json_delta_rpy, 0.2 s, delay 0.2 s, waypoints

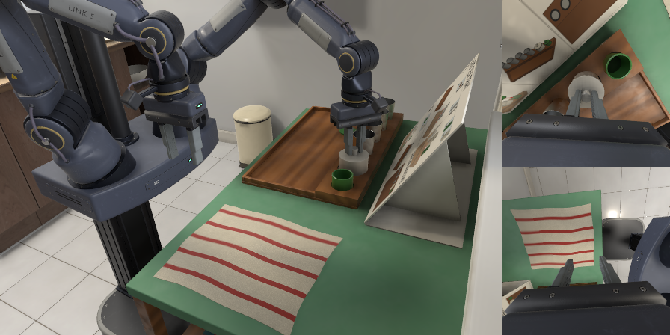R 381 -147 219, 0 0 -100, -100 -8 0, 49. L 576 227 88, 0 0 -100, -65 -76 0, 18. Base. Camera 889 -600 571, -53 68 -51, 82 56 -10

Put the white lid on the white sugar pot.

{"right": {"position": {"x": 0.0, "y": 0.3, "z": -0.1}}, "left": {"position": {"x": -0.3, "y": -0.6, "z": 0.3}, "rotation": {"roll": 0.1, "pitch": -0.2, "yaw": 0.4}, "grip": 0.31}, "base": {"forward": 0.2, "left": -0.1, "turn_left": 0.0}}
